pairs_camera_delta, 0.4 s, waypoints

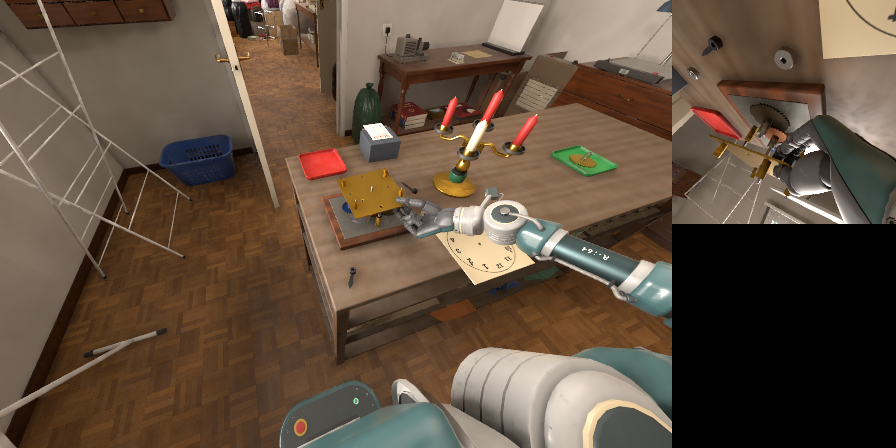R 164 -56 575, -84 -52 17, -17 55 82, 0, tips 15 42 123, 24 53 125, 6 54 124, -10 43 56, -22 42 51. Base. Head -20 50. Camera 1353, 0 -64 -77

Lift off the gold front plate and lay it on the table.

position x=-1 y=-23 z=-28 rotation rx=+0.6 ry=-0.6 rz=+0.6 grip=+1 thumb thumb_x=+8 thumb_y=+46 thumb_z=-34 index index_x=-8 index_y=-28 index_z=-16 middle middle_x=-2 middle_y=-24 middle_z=-15 ring ring_x=+0 ring_y=+0 ring_z=+0 little little_x=+0 little_y=+0 little_z=+0 | base forward=+0 left=+0 turn_left=+0.0
